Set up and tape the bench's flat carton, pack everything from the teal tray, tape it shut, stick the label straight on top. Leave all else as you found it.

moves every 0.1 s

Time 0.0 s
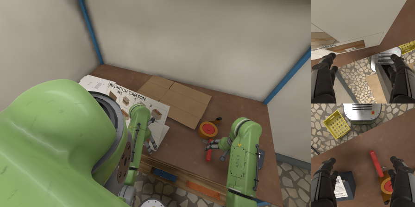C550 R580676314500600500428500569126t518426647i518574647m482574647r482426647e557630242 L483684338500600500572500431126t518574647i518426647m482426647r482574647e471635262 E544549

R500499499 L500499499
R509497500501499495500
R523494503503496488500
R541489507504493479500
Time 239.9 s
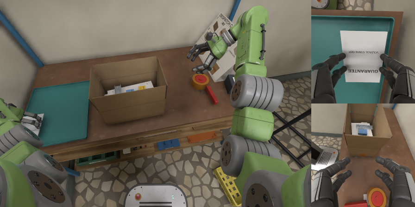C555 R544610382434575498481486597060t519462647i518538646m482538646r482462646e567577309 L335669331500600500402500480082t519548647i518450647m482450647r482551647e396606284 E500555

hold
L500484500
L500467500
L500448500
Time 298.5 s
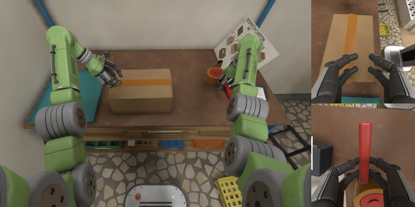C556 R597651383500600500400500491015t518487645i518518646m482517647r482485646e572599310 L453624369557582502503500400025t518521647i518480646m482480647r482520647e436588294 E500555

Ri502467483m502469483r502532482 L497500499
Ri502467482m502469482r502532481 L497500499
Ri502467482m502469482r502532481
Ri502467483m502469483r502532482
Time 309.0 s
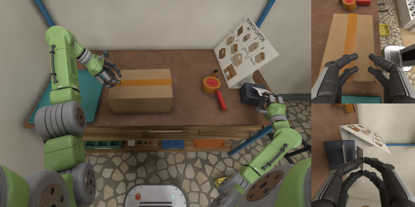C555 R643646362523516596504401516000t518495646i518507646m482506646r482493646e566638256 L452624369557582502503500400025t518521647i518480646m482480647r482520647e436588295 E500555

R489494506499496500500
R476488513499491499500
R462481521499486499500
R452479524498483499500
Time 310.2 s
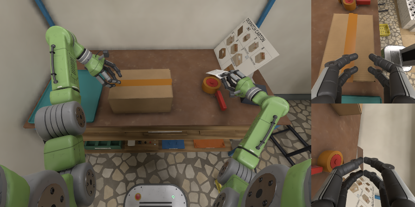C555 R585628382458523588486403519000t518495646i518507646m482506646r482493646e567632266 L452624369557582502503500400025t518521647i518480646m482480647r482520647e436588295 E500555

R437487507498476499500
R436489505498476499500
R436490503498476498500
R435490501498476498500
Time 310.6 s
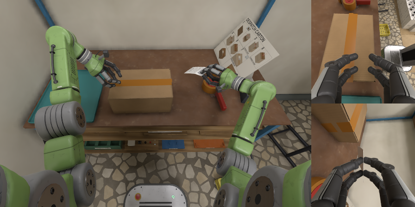C555 R558624384433527569478404516000t518495646i518507646m482506646r482493646e566628275 L452624369557582502503500400025t518521647i518480646m482480647r482520647e436588295 E500555

R435492499498476499500
R435493498498476499500
R435494496498476499500
R435495493498476498500
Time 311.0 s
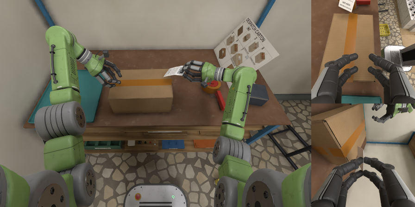C555 R531621383415530543472405510000t518495646i518507646m482506646r482493646e562623285 L452624369557582502503500400025t518521647i518480646m482480647r482520647e436588294 E500555

R435498490498477498500
R436499488498477499500m500491497r500511495
R437502484498477499500
R440504480498478499500
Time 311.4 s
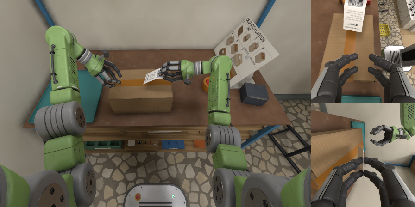C555 R505621377406533513467406503000t518495646i518507646m482506646r482494646e555618294 L452624369557582502503500400025t518521647i518480646m482480647r482520647e436588294 E500555

R451505480498483499500
R464504483499487499500
R481502489
R494500495500497500500
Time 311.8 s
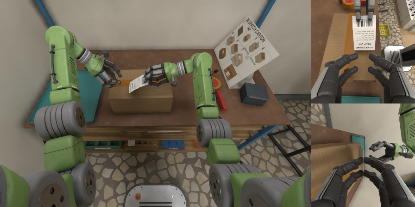C555 R489624370406534494466406498000t518495646i518507646m482506647r482494646e549616297 L453624369557582502503500400025t518521647i518480646m482480647r482520647e436588294 E500555

hold
hold
hold
hold
R501499499
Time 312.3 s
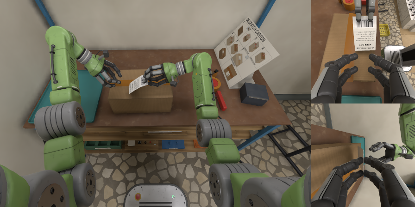C555 R489623370406534493466406498000t518495646i518507646m482506647r482494646e549616298 L453624369557582502503500400025t518521647i518480646m482480647r482520647e436588294 E500555

hold
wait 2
R502506499500500499500 L513504499
R503513499500501497500 L526510499500501500500
R505520499501501494500 L540516499
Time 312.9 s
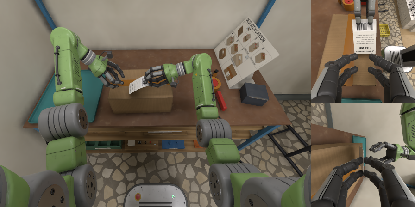C555 R489625370407535493465406498000t518495646i518507646m482506647r482494646e549616298 L456625369557582502503500400025t518521647i518480646m482480647r482520647e439590294 E500555

R506522499501500490500 L546519499
R506521499501500486500 L545521499
R505516499501500485500 L537521499
R503509499501500489500 L523518499
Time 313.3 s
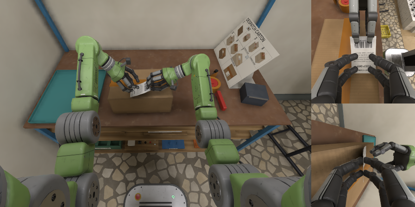C555 R491634370413549494451413497000t518495646i518507646m482506647r482494646e547616297 L473633369557582501502500400025t518521647i518480646m482480647r482520647e445596293 E500555

R501503499 L512515499
L507514499
Rt500505498i500493497m500493497r500508496 L505513499500500500500
Rt500502499i500498499m500497499r500503499 L503510499
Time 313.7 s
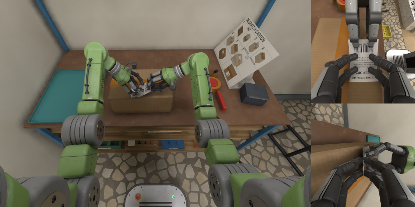C555 R492636371416555495445416497000t518495646i518507646m482506647r482494646e547616298 L478639370557582502502500400025t518521647i518480646m482480646r482520646e447599293 E500555

Rt500499500i500501500m500501500r500499500
Ri500502500r500498500
Rt500498500i500502500m500502500r500498500
Rt500497500i500503500m500503500r500497500 Lm500499501r500500502
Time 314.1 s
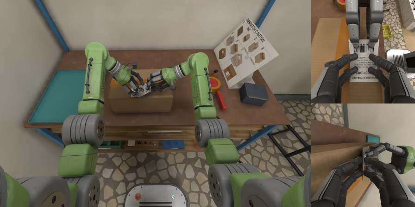C555 R492636371416555495445416497000t518493646i518509646m482507647r482492646e547616298 L478639371557582502502500400025t518521647i518480646m482480646r482521646e447599294 E500555

Rt500493500i500506500m500507500r500494500
Rt500486500i500511500m500512500r500486500
Rt500480500i500516501m500516500r500479500 Lm500498502
Rt500481499i500512501m500513500r500479500 Lr500500502
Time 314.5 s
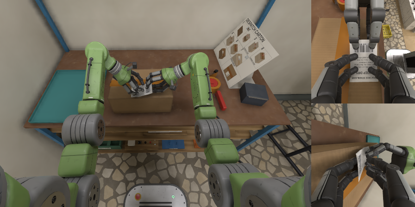C555 R492636371416555495446416497024t518479647i518519646m482518647r482479646e547616299 L479639371557582502502500400025t518521647i518480646m482480646r482521646e447599294 E500555

Rt500486498r500484499
Lr500500502
Ri500498499m500498499r500493500
Rt500505500i500492498m500492498r500504500
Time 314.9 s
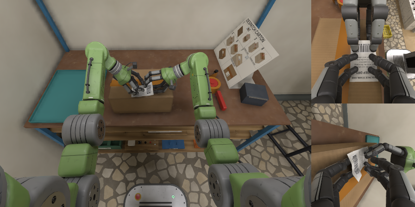C555 R492636371416554495446416496043t518467645i518525647m482525647r482472645e547616299 L479639371557582502502501400025t518521647i518480646m482480647r482520646e448599294 E500555

Rt500510500i500487497m500487497r500510499 Lm500497501
Rt500510500i500489497m500489497r500511499 Lr500501502
Rt500507500i500492498m500492498r500509498
Rt500499502i500511503m500511503r500494502
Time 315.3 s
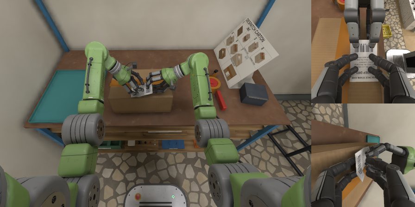C555 R492636371416555495446416497020t518477645i518513644m482513643r482482645e547616299 L478639371557582502502500400025t518521647i518480646m482480647r482520646e447599294 E500555

Ri500513503m500513503r500490502
Rt500497501r500488502
Rr500492501
Lm500496501
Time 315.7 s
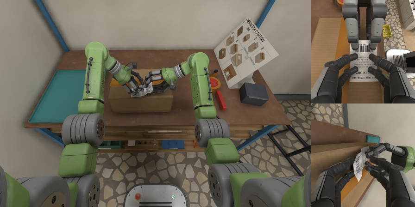C555 R492636371416555495446416496035t518474647i518525647m482525646r482474647e547616299 L478639371557582502502500400025t518521647i518480646m482480647r482520646e447599294 E500555

Ri500501500m500501500r500494501
R503500500i500501500 Lr500502502
R506499500t500499500i500501500m500501500r500494501
R508498500
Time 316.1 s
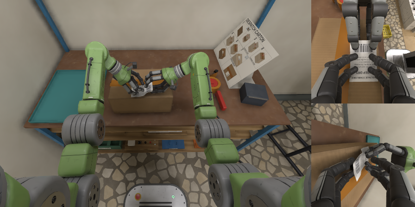C555 R493636371416555495446416496037t518473647i518526647m482526646r482472648e548616299 L479639371557582501502500400025t518521647i518480646m482480646r482520646e448599294 E500555

R509497501i500501500m500501500
R510497501r500496499
R510496502i500501500m500501500
R511496502r500497498
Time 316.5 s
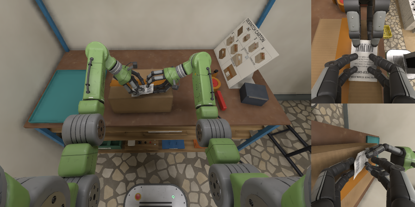C555 R495635371416554494446416497038t518473647i518527647m482527646r482470648e548615299 L479639371557582502502500400025t518521647i518480646m482479647r482519646e448599294 E500555

R511495502t500499500i500501500m500501500 Lr500504502
R511495502r500498498
R511495501r500499498 Lm500499501r500506502
R510496501r500499497
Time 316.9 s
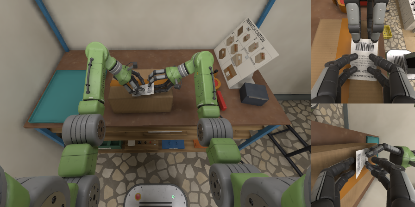C555 R497634371416554494446416497040t518472647i518528647m482528646r482470647e550615299 L479639371558582502502501400025t518521647i518480646m482478647r482518646e448600293 E500555

Rr500501499 Lr500507502
Rr500502500 Lr500507503
Rr500502501 Lm500500501
R499499500r500502501 Lr500508503
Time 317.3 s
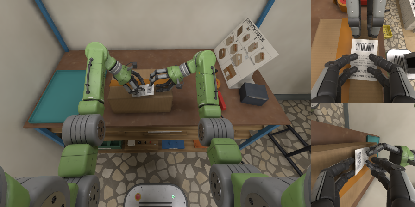C555 R498633371416555495446416497040t518472647i518528647m482528646r482471646e550615299 L479639371557582502503501400025t518521647i518480646m482478647r482518646e447600293 E500555

hold
R499500501 Lr500509503
R498500501
Lm500501501
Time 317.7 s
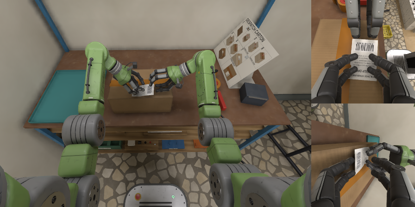C555 R498633371416555495446416497040t518472647i518528647m482528646r482472647e549614299 L479639371557582502503501400025t518521647i518480646m482479647r482519646e447600293 E500555

Lm500501500r500510503
hold
hold
R512494500 L503508496r500511502
R526488500t500499500i500502500m500502500r500499500 L508506496
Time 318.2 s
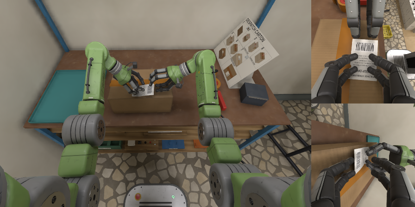C555 R499633371416554495446416497040t518472647i518528647m482528646r482472647e550614299 L479639371557582502503501400025t518521647i518480646m482479647r482519646e447599293 E500555

R543483500 L516506497
R553481500t500498500i500503500m500503500r500497500 L523505498r500511503
R556480501t500498500 L528505498r500509503
R554482501t500498500i500502500m500502500r500497500 L530506498
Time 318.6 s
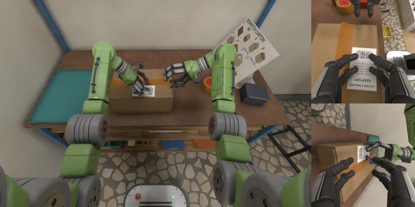C555 R516626371416555495446416497044t518470647i518530647m482530646r482470647e559608300 L485639371557582502502500400025t518521647i518480646m482480646r482523646e451599293 E500555

R549484501t500497500i500502500m500503500r500497500 L530505499r500506503
R544485501i500502500 L527505499r500505503
R535488501t500497500i500503500m500503500r500497500 L507505498r500503502
R528491500i500503500 L484506497
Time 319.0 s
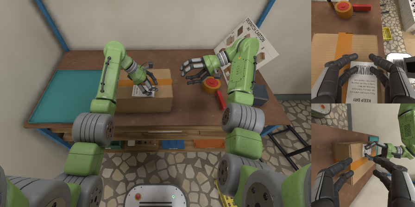C555 R535620372416554495446416497049t518467647i518532647m482533646r482467647e567599303 L496639371557582501502500400025t518521647i518480646m482480647r482525647e454599294 E500555

R523492500t500497500i500503500m500503500r500497500 L466506497r500502502
R520491500i500503500e511479504 L459506497r500501502e484507499
R519492500t500497500i500503500m500503500r500497500e511479504 L457506498r500500501e484507500
R519493500i500503500m500503500 L457504498t500501500i500498500m500498500r500502501
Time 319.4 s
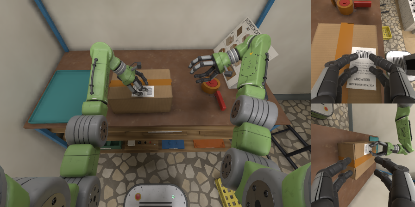C555 R546617373416554495446416497056t518464647i518536647m482536646r482464647e571592304 L482639370558582502503500400025t518521647i518480646m482480647r482523648e448601293 E500555

R516495500t500498500r500498500 L460496498r500502501
R511495499 L465485497t500502500i500497500m500498500r500503500
Rr500499500 L470469498t500503500i500497501m500497500r500503500
L473458498t500502500m500498500r500500499
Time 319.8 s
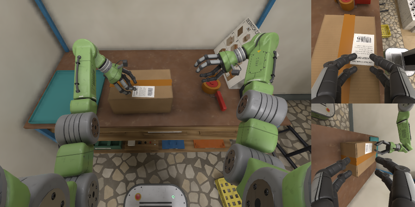C556 R552615372416554495446416497059t518462647i518538647m482538646r482463646e575588304 L468634369558582501503500400030t518523647i518477647m482477647r482526648e443596292 E500555

R500499497 L475453498t500504500i500496500m500496500r500501499
L477454498t500502500i500498500m500498500r500500499e489472508
R500500499 L480462498t500504500i500496500m500496500r500503499e491479509
L485472499
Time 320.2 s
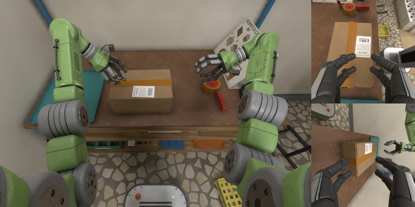C555 R552615372416555495446416497059t518462647i518538647m482538646r482463646e575588304 L459616369557582502503500400036t518526647i518474647m482474647r482526647e438586295 E500555

L491484499i500498500
hold
hold
hold
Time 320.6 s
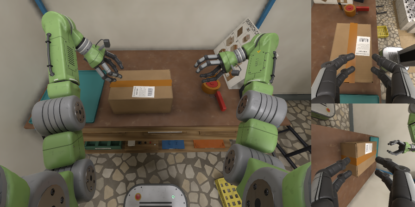C555 R552616372416555495446416497059t518462647i518538647m482538646r482463646e575588304 L456613369557582501502500400040t518528647i518472647m482472647r482528647e437582295 E500555

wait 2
R500499498 L500500499
R500499497 L501500499
hold
R500500498
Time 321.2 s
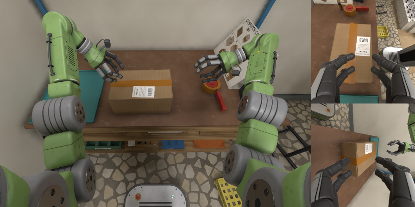C555 R552616372416555495446416497059t518462647i518538647m482538646r482463646e575588304 L457613369557582501502500400040t518528647i518472647m482472647r482528647e438583296 E500555

hold
hold
L503497495496493503500t500502500i500497500m500497500r500502500
L508495490492485506500m500498500e509501492
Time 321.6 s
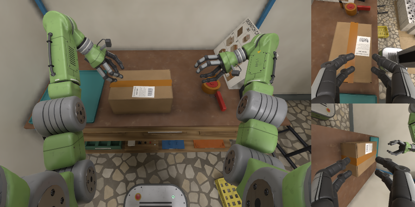C556 R552616372416555495446416497059t518462647i518538647m482538646r482463646e575588304 L458612368555583502509496400042t518529647i518471647m482471647r482529647e438582295 E500555

L511496487490481508500t500505500i500495500m500495500r500505500e512504489
L511500487491481508500t500502500i500498500m500498500r500502500
L510502487492481507500t500505500i500495500m500495500r500506500
L510504488494481507500t500502500i500498500m500498500r500502500
